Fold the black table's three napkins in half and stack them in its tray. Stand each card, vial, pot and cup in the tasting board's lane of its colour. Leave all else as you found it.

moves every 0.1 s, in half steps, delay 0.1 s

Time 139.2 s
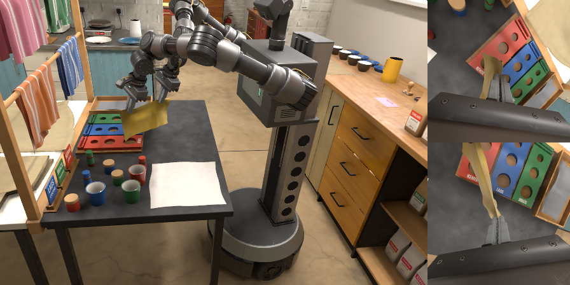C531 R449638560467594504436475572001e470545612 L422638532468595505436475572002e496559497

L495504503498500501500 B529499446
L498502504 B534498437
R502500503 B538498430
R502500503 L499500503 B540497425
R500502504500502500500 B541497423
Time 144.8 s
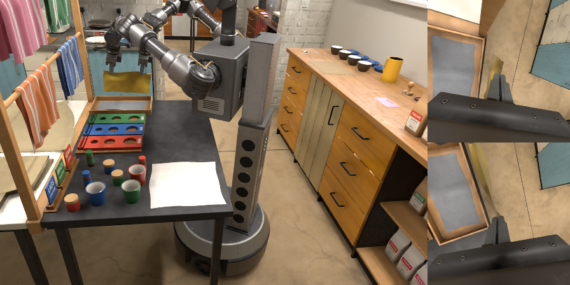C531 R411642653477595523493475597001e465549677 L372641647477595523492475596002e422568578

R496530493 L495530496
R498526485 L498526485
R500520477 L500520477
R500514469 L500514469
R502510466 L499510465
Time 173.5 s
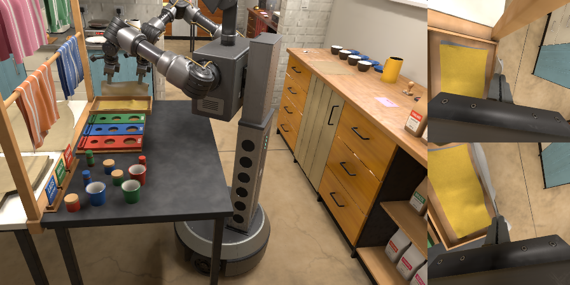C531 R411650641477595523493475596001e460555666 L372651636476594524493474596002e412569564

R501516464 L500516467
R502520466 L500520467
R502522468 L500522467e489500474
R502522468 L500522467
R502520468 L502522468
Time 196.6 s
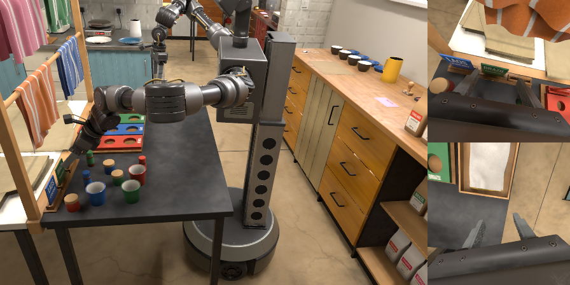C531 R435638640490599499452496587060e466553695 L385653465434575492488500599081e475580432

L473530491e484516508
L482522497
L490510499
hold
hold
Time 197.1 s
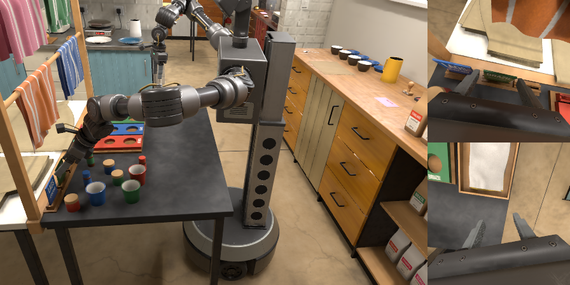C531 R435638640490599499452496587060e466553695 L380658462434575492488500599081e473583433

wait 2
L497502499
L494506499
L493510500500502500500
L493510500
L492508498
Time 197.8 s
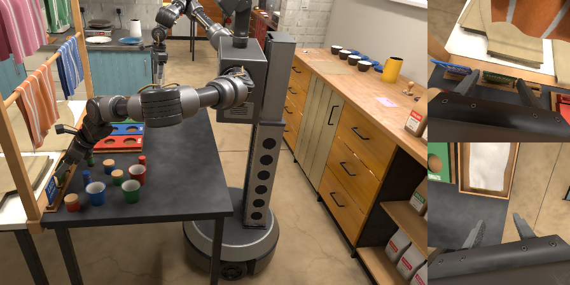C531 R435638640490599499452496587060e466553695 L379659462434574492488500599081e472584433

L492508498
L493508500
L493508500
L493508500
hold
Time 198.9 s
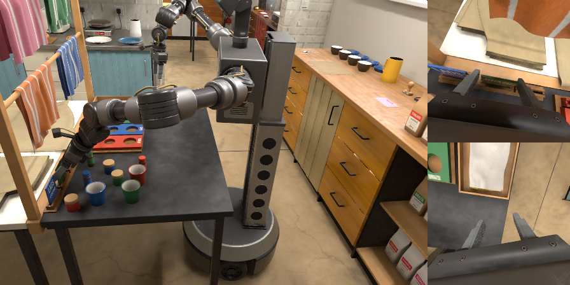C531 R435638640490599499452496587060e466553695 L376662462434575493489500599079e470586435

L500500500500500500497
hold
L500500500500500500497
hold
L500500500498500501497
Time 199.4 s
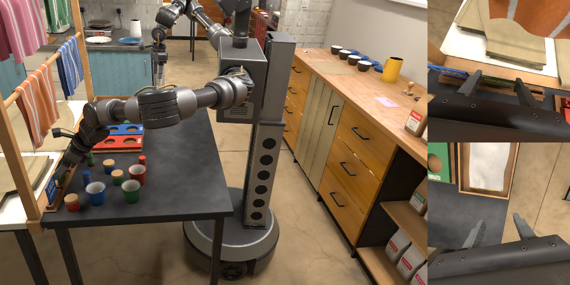C531 R435638640490599499452496587060e466553695 L376662462434575493489500599072e470586435

hold
L500500500500500500497
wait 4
L500486500
L500472500
L500464500
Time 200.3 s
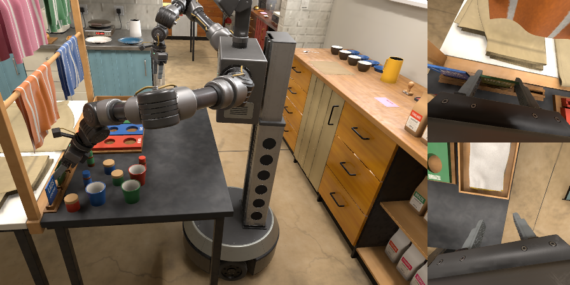C531 R435638640490599499452496587060e466553695 L376662462434574492489500599070e470585435

L501466502
L501478502
hold
hold
hold
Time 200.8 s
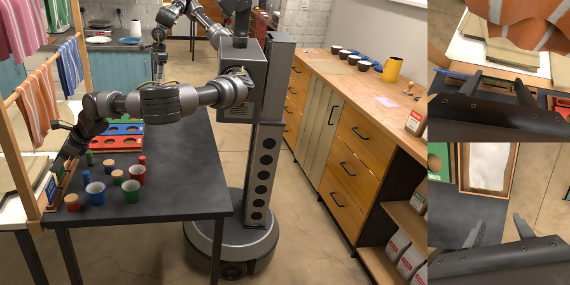C531 R435638640490599499452496587060e466553695 L376655462434574492488500599070e471583434

L501488506
L504474514
L505458530
L504452547
L502454567
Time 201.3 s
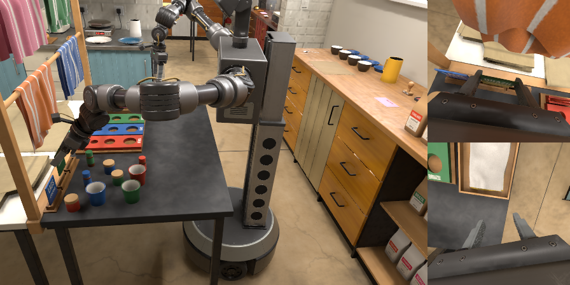C531 R435638640490599499452496587060e466553695 L377650466433574492489500599070e471580435

L500458580500498500500
L500462587
L500462587
L501462589
L498466588e460458568
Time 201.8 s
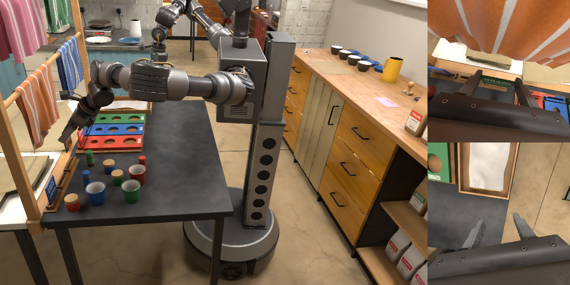C531 R435638640490599499452496587060e466553694 L377639487433574492488500599070e462572445

L495476590
L492486592
L490496593
L488498595
L488500595
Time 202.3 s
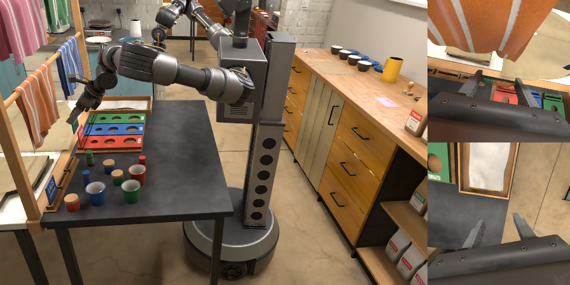C531 R435638640490599499452496587060e466553694 L375635510434574492488500599070e451565463

L488500595
L488500595e470490592
L488500595
L487498593
L488500595
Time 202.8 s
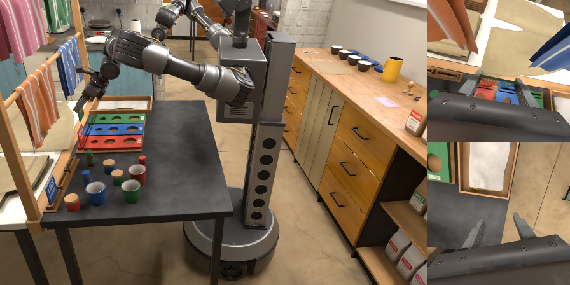C531 R435638640490599499452496587060e466553694 L372635534434574492488500599070e443563486

L488498595
L488498595
L488500595
L490500593
L489504589
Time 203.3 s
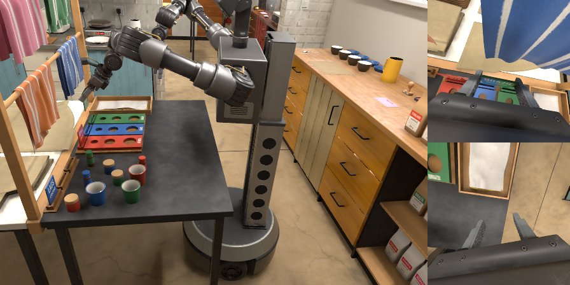C531 R435638640490599499452496587060e466553694 L368635558434575492488500599070e439565509

L490514582
L490540560
L492564536e494542544
L495576515e491544527
L497570507
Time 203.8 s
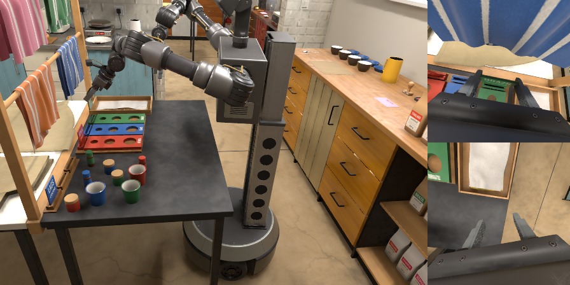C531 R435638640490599499452496587060e466553694 L366644574434575492487500599070e438572528

L501552502
L502532499
L502514499
L500506500
hold
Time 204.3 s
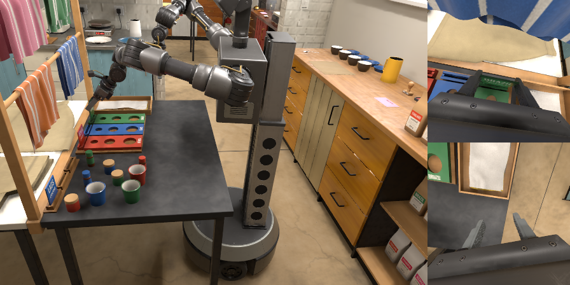C531 R435638640490599499452496587060e466553695 L366654574434574492488500599070e437579529

hold
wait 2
L499502498
L498504497
L498506497
L499504498
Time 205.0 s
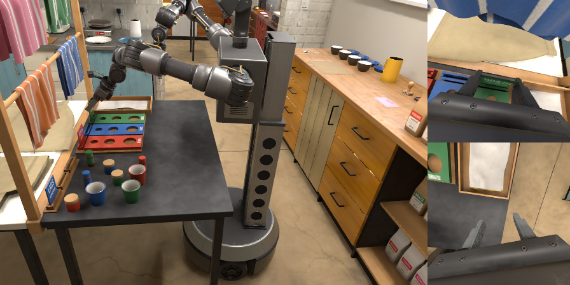C531 R435638640490599499452496587060e466553695 L365655574434574492488500599070e437580529

L500506500
L500506500
L502506499
L502504499
L500506500
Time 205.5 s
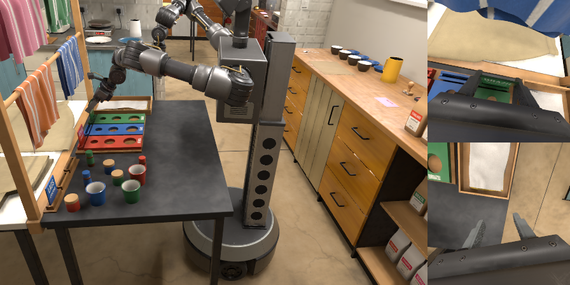C531 R435638640490599499452496587060e466553695 L365657574434574492488500599070e436581529

L500506500
L500506500
L502506499
L501506497
L500506500
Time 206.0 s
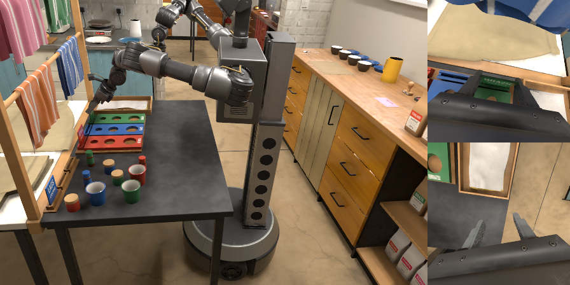C531 R435638640490599499452496587060e466553695 L365658574434574492488500599070e436582529

L500506500
L500506500
L500506500
L500504500
L502504499
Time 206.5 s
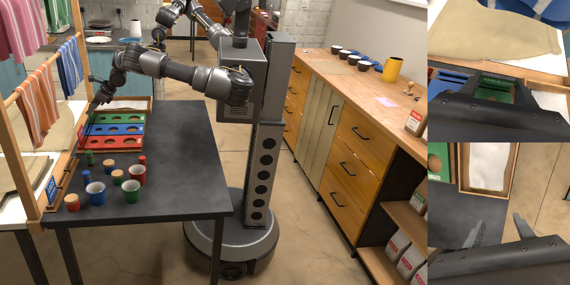C531 R435638640490599499452496587060e466553695 L365660574434574492488500599070e436583530

L502504499
L500506500
L500504500
hold
hold
L500500500500500500511
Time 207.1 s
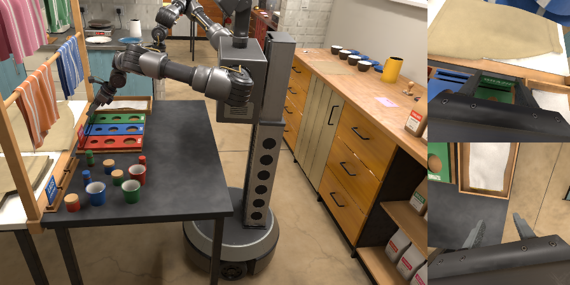C531 R435638640490599499452496587060e466553695 L365661574434574492488500599070e436584530

hold
hold
hold
hold
hold
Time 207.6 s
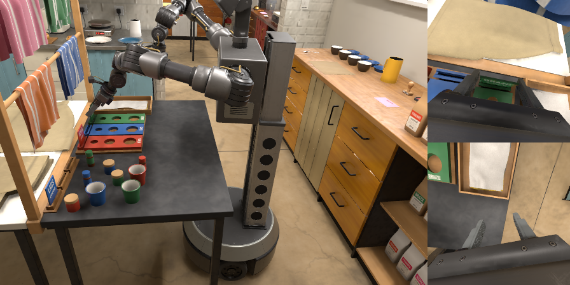C531 R435638640490599499452496587060e466553695 L365661574434574492488500599081e436584530

L510490501
L520478502
L533462500
L541454493
L538462470
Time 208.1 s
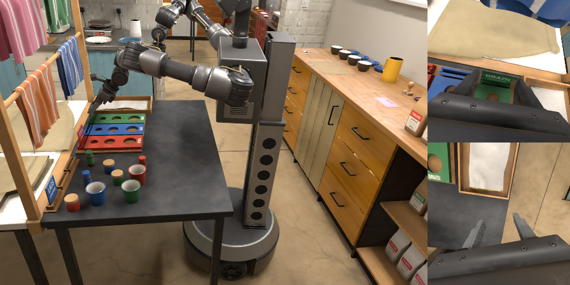C531 R435638640490599499452496587060e466553695 L369657574433574492488500599081e436580528

L528476443
L518490418
L511498408
L510500402e502482409
L511500404
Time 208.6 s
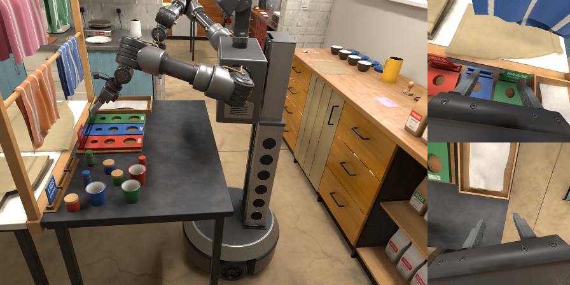C531 R435638640490599499452496587060e466553695 L376651559433574492488500599081e436574512

L511498404
L511500404
L509500405
L511500404
L511500404
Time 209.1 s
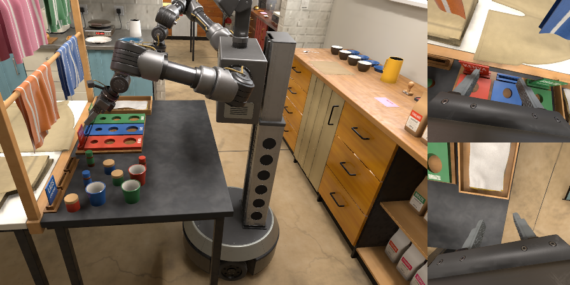C531 R435638640490599499452496587060e466553695 L378651535433574492488500599081e439571489

L510500407e532498412
L511500404
L511500404
L510500402
L509500405
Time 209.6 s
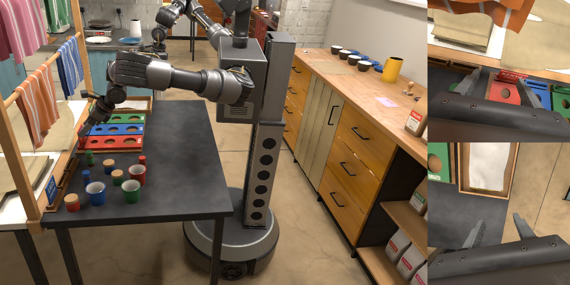C531 R435638640490599499452496587060e466553695 L381651511434574492488500599081e448572465

L509500405e555510418
L511500404
L512498405
L511498404
L511500404
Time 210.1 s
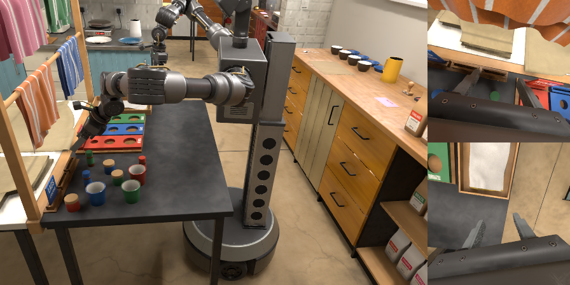C531 R435638640490599499452496587060e466554695 L384651486434574492488500599081e462576444

L511500404e566520440
L511500404e566516447
L510500407
L510500407
L509500405500500500500
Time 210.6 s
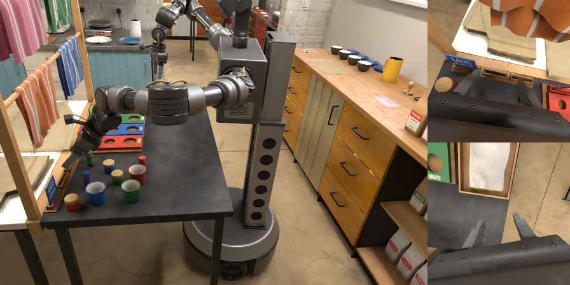C531 R435638640490599499452496587060e466554695 L387651462434574492488500599081e478581430

L507502409
L502508416
L487522442
L475532468
L472530489
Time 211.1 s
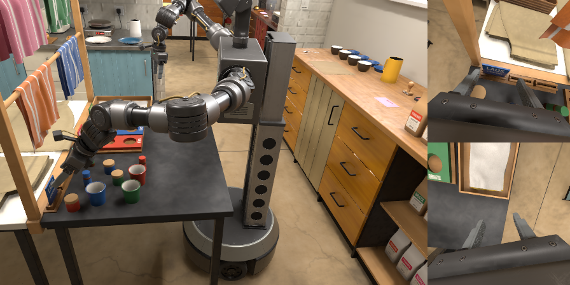C531 R435638640490599499452496587060e466554695 L387653441434574492488500599081e489587423

L478522495
L490512499
L497504499
hold
hold
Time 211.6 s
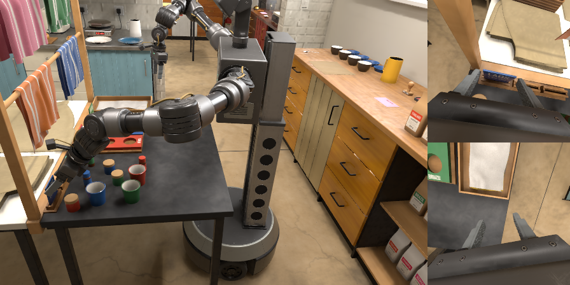C531 R435638640490599499452496587060e466553695 L383658439434574492488500599081e485589425

hold
L498502501
L497504499
L494508499
L493508500
L491508501
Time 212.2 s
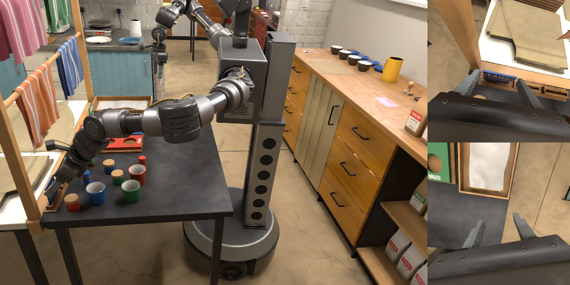C531 R435638640490599499452496587060e466553695 L382659439434574492488500599081e484589425

L493508500
L492508498
L492508498
L493508500
L496506500
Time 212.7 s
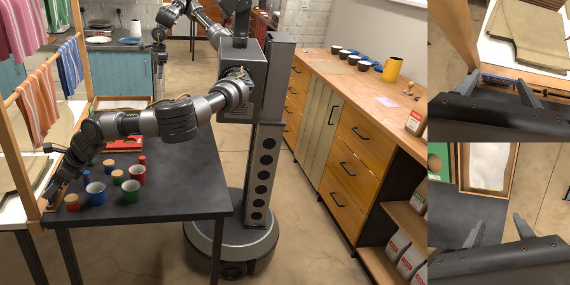C531 R435638640490599499452496587060e466553695 L380661438434574492488500599081e482590426

hold
hold
L500500500500500500497
hold
hold
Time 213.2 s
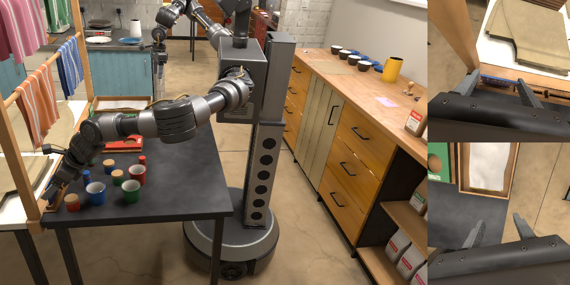C531 R435638640490599499452496587060e466553695 L379662439434574492488500599077e482590426

L500500500500500500497
hold
L500500500500500500497
hold
L500500500500500500497
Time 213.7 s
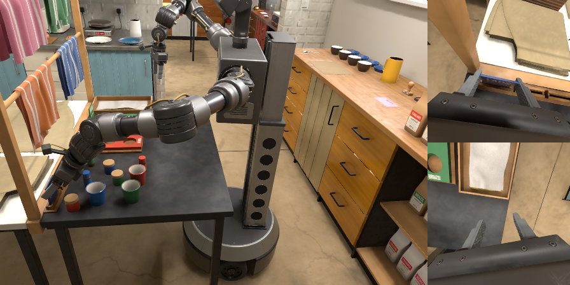C531 R435638640490599499452496587060e466554695 L379662438434574492488500599072e481590426

hold
L500500500500500500497
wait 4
L500486500
L500472500
L500462500
L501466502
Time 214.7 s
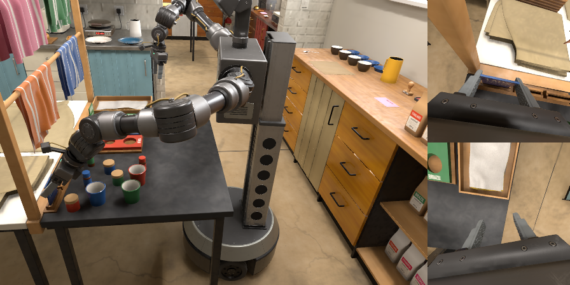C531 R435638640490599499452496587060e466554695 L379660438434574492488500599070e482589426

L501478502
hold
hold
hold
L501488506
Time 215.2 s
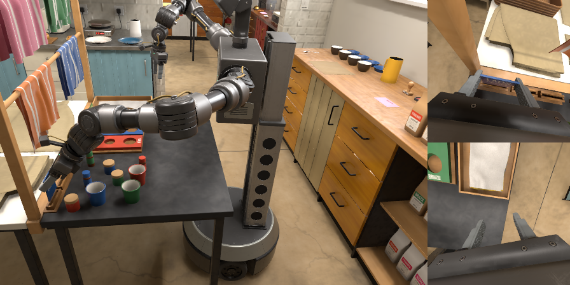C531 R435638640490599499452496587060e466554695 L379655439434574492488500599070e483587426

L502474515
L504460533
L503456550
L499462571
L496468588
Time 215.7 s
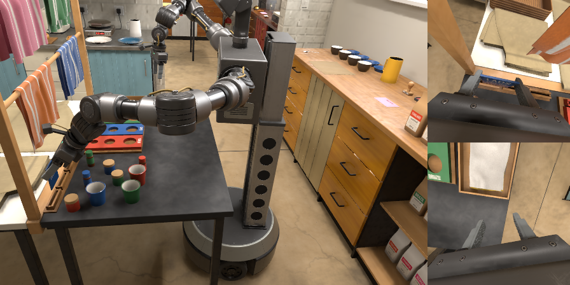C531 R435638640490599499452496587060e466553695 L380648446433574492488500599070e482584427

L495476598
L495476598
L495476595
L495476595e449464551
L495478598
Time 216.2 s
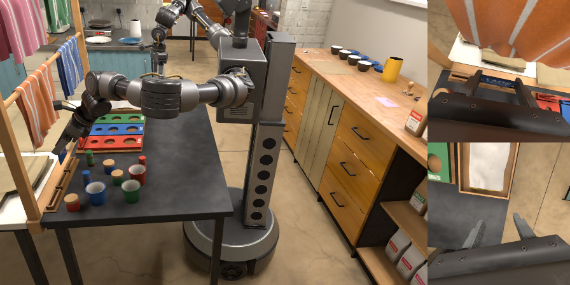C531 R435638640490599499452496587060e466553694 L378641470433574492488500599070e471578435

L495476598
L495476598
L494478596
L494486596e450470576
L490492598
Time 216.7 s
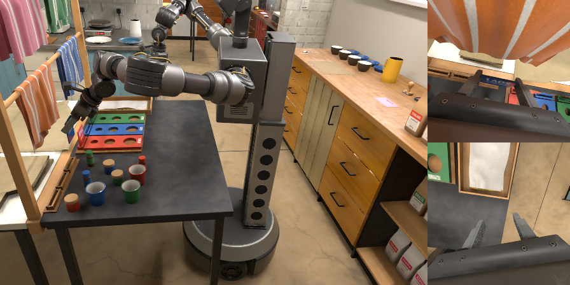C531 R435638640490599499452496587060e466553694 L377636495434574492488500599070e458570450

L489496599
L488500597
L488500597
L486498598500498500500
L486498598e469490597
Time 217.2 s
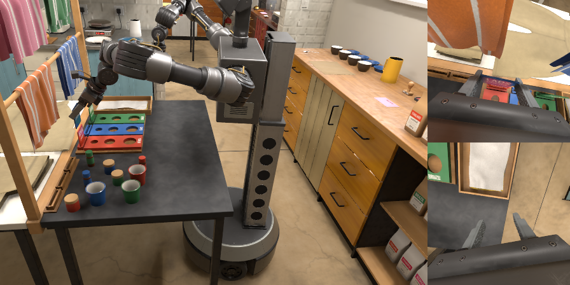C531 R435638640490599499452496587060e466553694 L374635520434574492488500599070e447566471

L487500600
L489502596
L489512589
L491538565
L492564540
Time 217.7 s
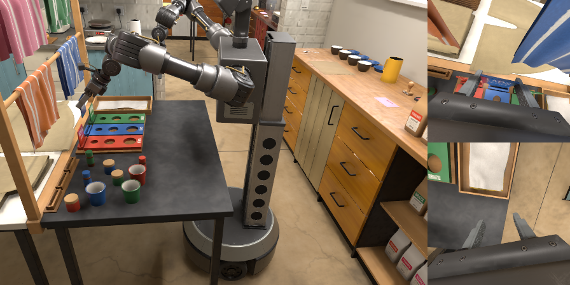C531 R435638640490599499452496587060e466553694 L370637544434575491487500599070e440566495

L494578518
L497570507
L501554502
L501534502
L501516502
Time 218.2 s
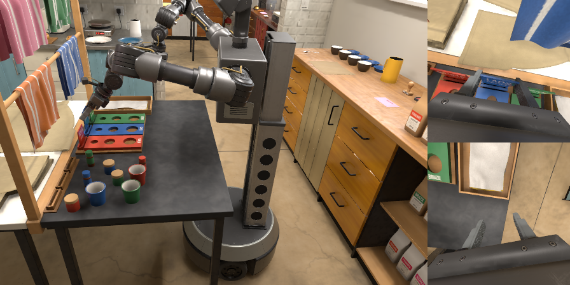C531 R434638640490599499452496587060e466553695 L369653548434575491487500599070e435577502

hold
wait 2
L499500498
L499502498
L499504498e501496502
L500506500
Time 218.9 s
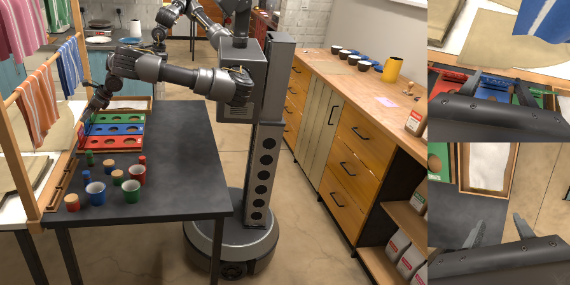C531 R435638640490599499452496587060e466553695 L369655548434574491487500599070e435578502

L500506500
L502506499
L500506500
L500506500
L500506500
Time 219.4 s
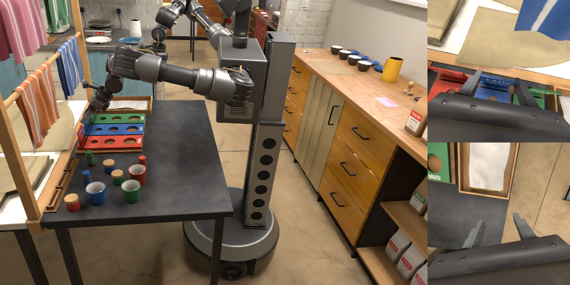C531 R435638640490599499452496587060e466553695 L369656548434574492487500599070e435579502

L500504500
L500504500
L500506500
L502506499
L502506499
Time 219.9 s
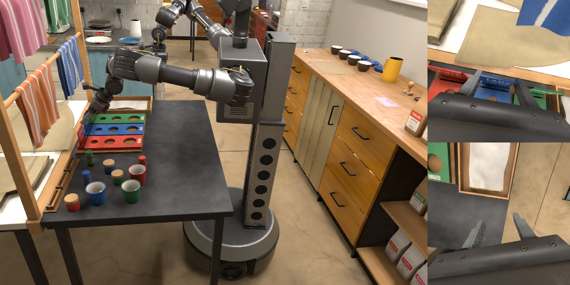C531 R435638640490599499452496587060e466553695 L369658548434574491487500599070e435580502

L500504500
L500506500
L500506500
L500506500
L500506500
